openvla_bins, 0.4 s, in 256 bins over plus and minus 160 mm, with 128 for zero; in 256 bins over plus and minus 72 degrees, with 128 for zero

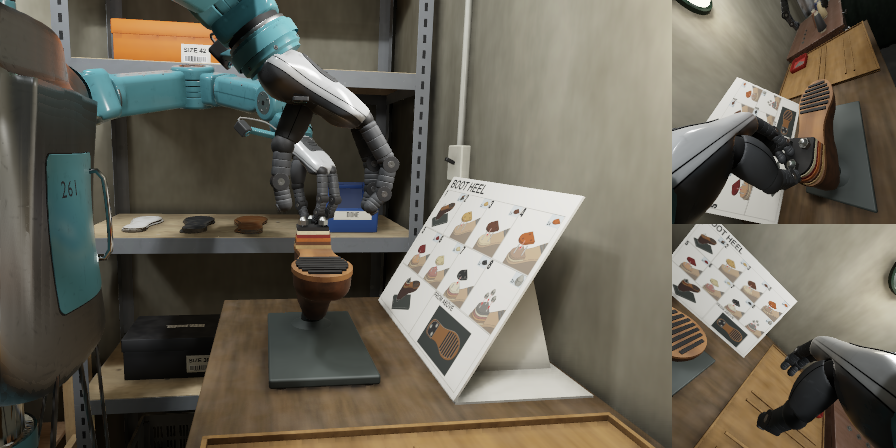R -8 -25 486, -2 99 15, 99 0 14, 69, tips 15 5 124, 21 89 126, 4 89 125. L -41 -17 857, -3 99 16, -76 -13 63, 19, tips 15 -29 125, 24 -63 125, 7 -63 125. Base. Camera 314, 2 -99 -15

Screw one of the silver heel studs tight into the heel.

128 128 128 128 128 128 184 128 128 128 128 128 128 128 128 128 127 128 128 129 64 118 52 129 127 128 128 128 128 128 128 128 128 128 128
